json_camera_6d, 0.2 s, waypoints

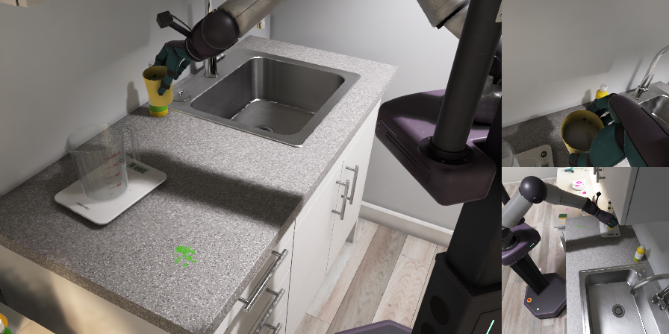R -212 -200 1119, -52 72 45, -29 -65 71, 55, tips 15 11 125, 21 81 125, 4 80 125, -12 75 122, -28 77 109. Camera 1642, 1 -81 -59
{"arm": {"position": [-0.212, -0.200, 1.119], "rotation": [-0.802, -0.240, -0.547, -0.288, -0.646, 0.707], "gripper": 0.055, "thumb": [0.015, 0.011, 0.125], "index": [0.021, 0.081, 0.125], "middle": [0.004, 0.080, 0.125], "ring": [-0.012, 0.075, 0.122], "little": [-0.028, 0.077, 0.109]}}

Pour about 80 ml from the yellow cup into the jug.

{"arm": {"position": [-0.262, -0.183, 1.085], "rotation": [-0.775, -0.104, -0.623, -0.402, -0.680, 0.613], "gripper": 0.040, "thumb": [0.016, 0.026, 0.123], "index": [0.021, 0.071, 0.125], "middle": [0.004, 0.075, 0.124], "ring": [-0.012, 0.075, 0.122], "little": [-0.027, 0.077, 0.109]}}
